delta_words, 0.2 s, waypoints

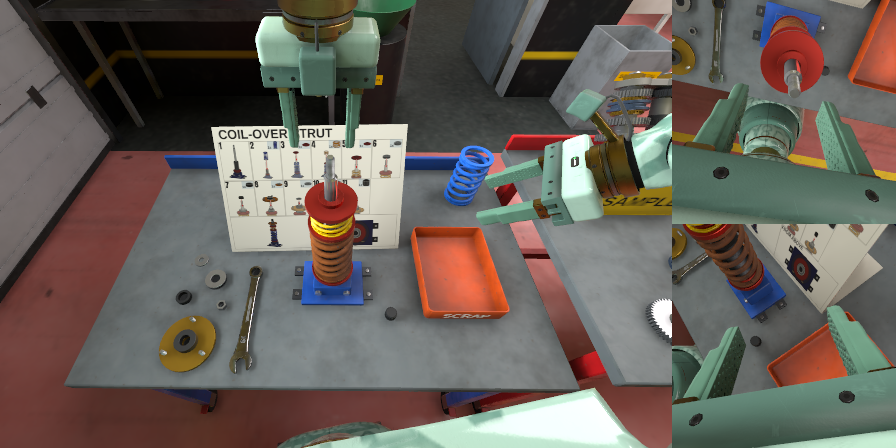R 232 330 297, -64 71 31, 42 -1 91, 70. L -17 228 310, -1 100 1, 100 1 0, 58. Base. Head -10 53. Camera 644, 0 80 60, 100 0 0

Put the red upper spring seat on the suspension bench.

R left 1 up 1 L right 10 down 60 tipaway 0 B500500500 E501500
